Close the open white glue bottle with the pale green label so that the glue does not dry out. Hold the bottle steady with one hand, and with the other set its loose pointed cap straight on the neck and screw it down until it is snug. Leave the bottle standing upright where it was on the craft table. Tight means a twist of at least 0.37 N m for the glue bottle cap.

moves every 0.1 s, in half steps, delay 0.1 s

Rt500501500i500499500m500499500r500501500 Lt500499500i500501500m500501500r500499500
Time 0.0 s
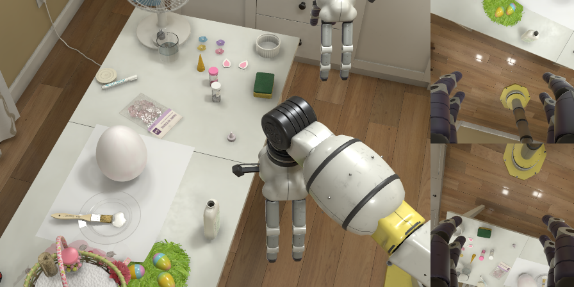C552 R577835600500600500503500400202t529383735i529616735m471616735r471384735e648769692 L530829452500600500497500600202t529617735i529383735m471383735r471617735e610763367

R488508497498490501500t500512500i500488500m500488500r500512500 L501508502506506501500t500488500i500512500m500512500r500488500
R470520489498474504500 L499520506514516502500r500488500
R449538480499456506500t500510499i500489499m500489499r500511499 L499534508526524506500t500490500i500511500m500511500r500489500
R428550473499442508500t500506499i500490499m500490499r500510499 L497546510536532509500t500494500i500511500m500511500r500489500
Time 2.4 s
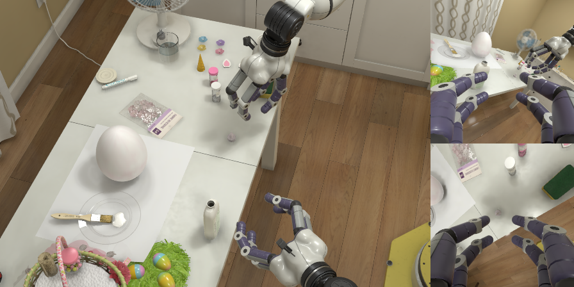C552 R517878579474596493575525562050t529461734i529536734m471536734r471464734e624798667 L521873472448526581571461558087t529557734i529444735m471444735r471556735e648824325

R488510497505480506500t500509497i500482495m500482495r500518495 L496512508503488510500i500497500m500497500
R488510497505480506500t500503499i500496499m500496499r500504499 L496514508503488510500
R486512495506480505500t500511498i500490497m500490497r500510497 L497514510501488512500
R484514494506476505500t500499502i500510503m500510503r500490503 L494514509499484513500
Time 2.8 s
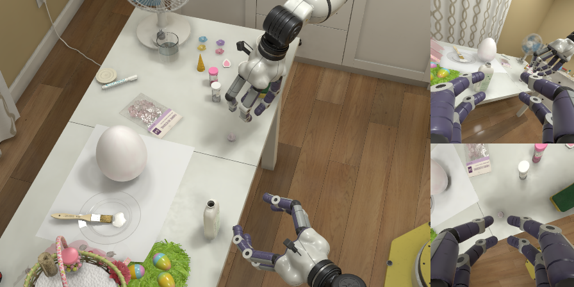C552 R514881578471595493563524574032t529468733i529526732m471526732r471474732e623800666 L519876473439521576569466564091t529558734i529442735m471441735r471558735e650832325

R474522492514458509500t500497502 L488524514496472518500
R466530490519442513500 L485530523490460524500
R465534489523436515500 L482530526484454526500e457568543
R466534490524436517500 L482526523481454521500e447572556
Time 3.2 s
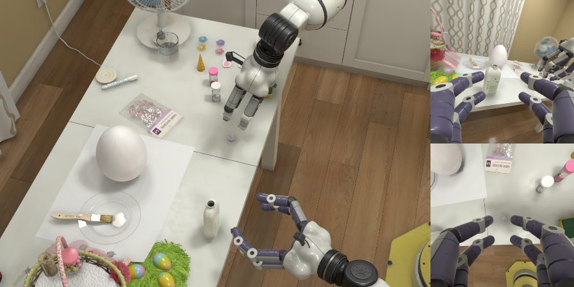C552 R507887576467594493526516595043t529465735i529534734m471534734r471466734e621802662 L515881476418514556554482583091t529559735i529441735m471441735r471559735e645844331

R473528493521446515500 L484524519481464511500e441546555
R478522494515458511500 L483518517483474507500e440522551
R479520495515462511500 L480516517485478506500e435502550
R474526494511472509500 L476518515490484503500e437488546
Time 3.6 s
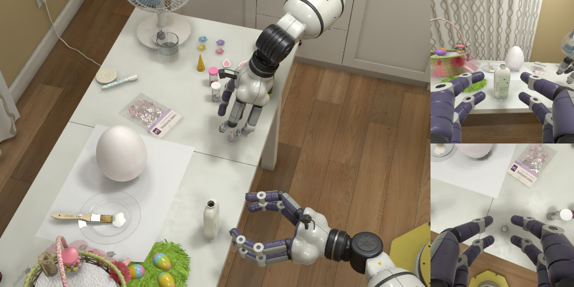C552 R501892574461592494488502599044t529465735i529534734m471534734r471465734e620804659 L510886478407513534534498594092t529559735i529441735m471441735r471559735e632850342

R464538494 L467520516e448482537
R471534494 L473518510499498498500e468484521
R488514497 L488508504
hold
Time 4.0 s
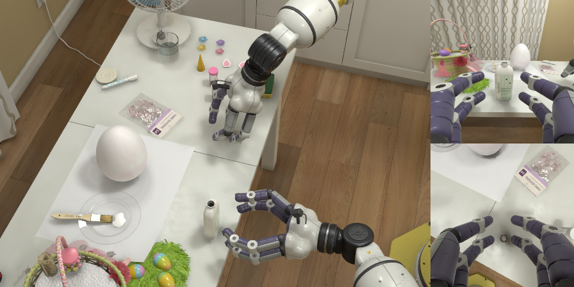C552 R496898573461592493484500599044t529465735i529534734m471534734r471465734e618808654 L505890480406513530531500595092t529559735i529441735m471441735r471559735e624848348

hold
hold
hold
R502506503t500501500i500499500m500499500r500501500 L489498508t500495500i500505500m500505500r500495500e486488508
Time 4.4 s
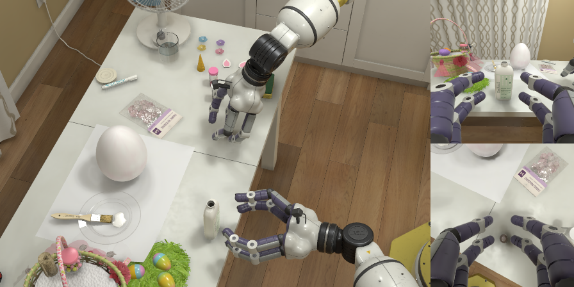C552 R496898573460591493484500599044t529465735i529534734m471534734r471465734e619808655 L505889480406514531531500595092t529559735i529441735m471441735r471559735e624847348

R504514505 L475500513e473480517
R502526506 L461506521t500495500i500505500m500505500r500495500e464480526
R504528505 L455510523t500494499i500509498m500509498r500491498e459478532
R501524502 L454512518t500499500i500501500m500501500r500499500e463484531
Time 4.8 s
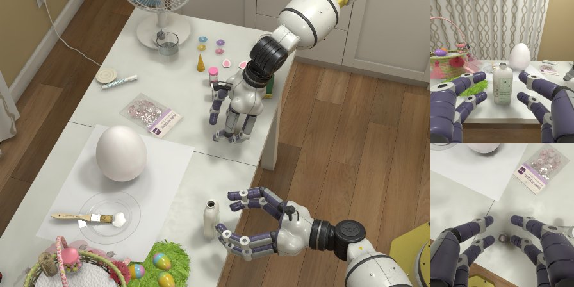C552 R497902574460591494484500599042t529466735i529534734m471534734r471466734e619810656 L498890484406513531531500595078t529552734i529448734m471448734r471552734e617844353

R500520500 L460516516m500499500r500501500
R500516500 L471518511i500497501
R500512500 L477514509
R500510500 L484512504
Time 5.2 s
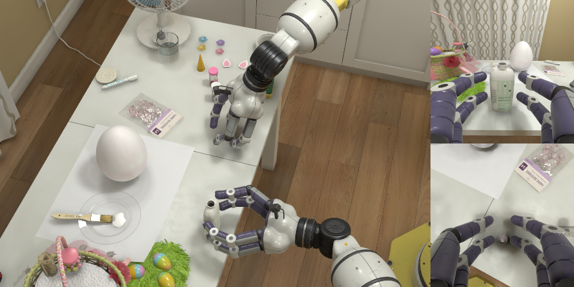C552 R497906574460591493484500599042t529466735i529534734m471534734r471466734e619812656 L490894487406514531531500595079t529553735i529448735m471447734r471552734e613844358

R500510500 L488512504
R500506500 L494508502
hold
R500506500 L500500500
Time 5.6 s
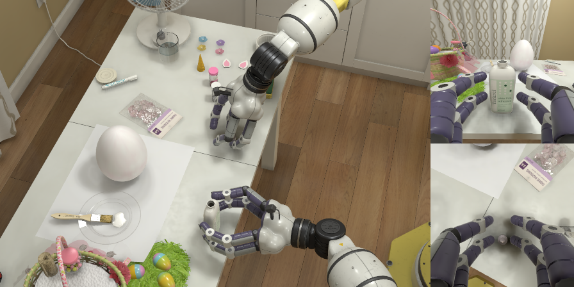C552 R497907574460591493484500599042t529466735i529534734m471533734r471466734e619813656 L489895487406514531531500595079t529553735i529448735m471447734r471553734e612845359

hold
Rt500506500i500494500m500495500r500506500 Lt500494500i500506500m500506500r500494500
Rt500512500i500488500m500489500r500512500 Lt500488500i500512500m500512500r500488500
Rt500512500i500488500m500489500r500512500 Lt500488500i500512500r500488500
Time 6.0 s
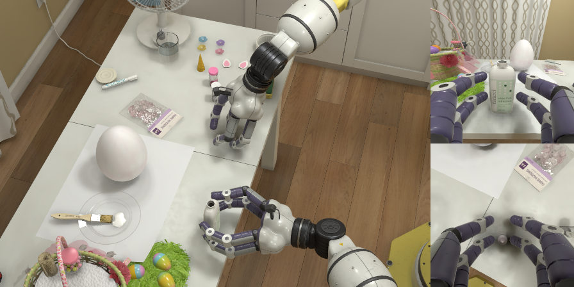C552 R497907574460591493484500599030t529472735i529528735m471530734r471471735e619813655 L489895487406514531531500595068t529546735i529453735m471453734r471547734e612845359

Rt500511500i500489500m500488500r500512500 Lt500488500i500512500m500512500r500488500
Rt500505500i500495500m500500501r500501500 Lt500499500i500502500m500501500r500499500
Rt500500499i500499499m500498499r500502499 Lt500490497i500516495m500515496r500486496
Rt500502498i500495498m500493497r500508497 Lt500480493i500531489m500530490r500471490
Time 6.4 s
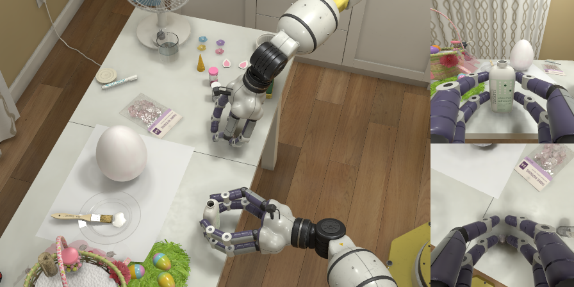C552 R497907574460591493484500599011t529482734i529519734m471524735r471476735e619813655 L489895487406514531531500595059t529542735i529457735m471457735r471542735e612845359

Lt500472490i500540485m500540486r500461486
Rt500503499
hold
Rm500493498 Lm500538487
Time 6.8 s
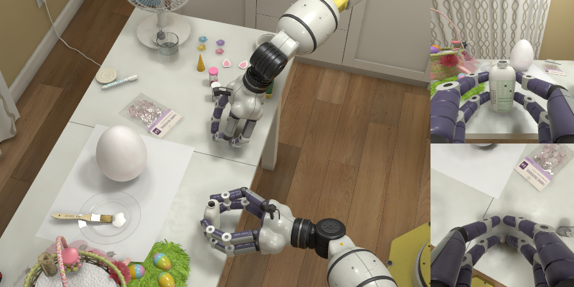C552 R497907574460591493484500599005t529484733i529514733m471524734r471477735e619813655 L489895487406514531531500595056t530541734i529458734m471458734r471541734e612845359

hold
hold
hold
hold
